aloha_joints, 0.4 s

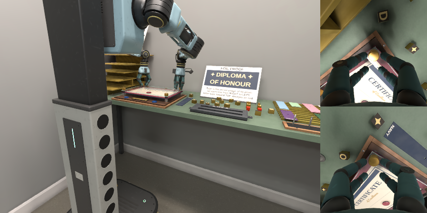R joints 63 17 -67 56 -114 86 0, 574 -128 873, -4 7 -100, -83 -56 0, 27, tips 19 -22 131, 19 22 131, -19 22 131, -19 -21 131. L joints 72 23 -87 59 -103 80 -1, 573 164 869, -2 2 -100, 78 -62 -3, 26, tips 18 22 131, 19 -21 131, -19 -19 130, -19 19 130. Torso joints 749. Base. Camera -515 -559 1074, 85 45 -29, 47 -88 2
[1.258, 0.399, -1.512, 1.034, -1.792, 1.396, -0.021, 0.24, 0.018, 0.022, 0.131, 0.019, -0.021, 0.131, -0.019, -0.019, 0.130, -0.019, 0.019, 0.130, 1.103, 0.299, -1.173, 0.970, -1.997, 1.507, 0.001, 0.24, 0.019, -0.022, 0.131, 0.019, 0.022, 0.131, -0.019, 0.022, 0.131, -0.019, -0.021, 0.131, 0.749, 0.000, 0.000, 0.000]

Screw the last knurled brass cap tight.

[1.229, 0.400, -1.458, 1.043, -1.884, 1.343, 1.061, 0.25, 0.019, 0.022, 0.131, 0.019, -0.022, 0.131, -0.019, -0.021, 0.131, -0.019, 0.021, 0.131, 1.152, 0.316, -1.278, 0.969, -1.948, 1.536, -1.064, 0.24, 0.019, -0.021, 0.131, 0.019, 0.021, 0.131, -0.019, 0.022, 0.131, -0.019, -0.021, 0.131, 0.749, 0.000, 0.000, 0.000]
